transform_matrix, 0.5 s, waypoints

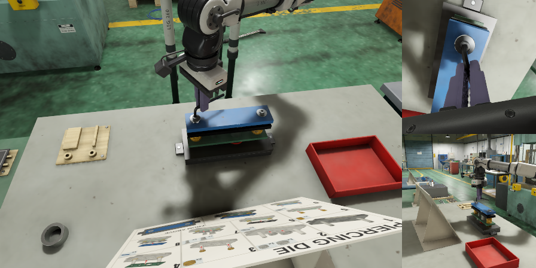R 756 -99 166, 0 0 -100, -88 -48 0, 5. Base. Camera 1161 -161 568, -61 9 -78, 15 99 -1
matrix: 0.480 -0.877 -0.004 0.756 -0.877 -0.480 0.003 -0.099 -0.005 0.002 -1.000 0.166; gripper: 0.005
base: 0.000 0.000 0.000

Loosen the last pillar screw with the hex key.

matrix: 0.486 -0.873 -0.039 0.759 -0.870 -0.487 0.073 -0.050 -0.083 -0.002 -0.997 0.195; gripper: 0.000
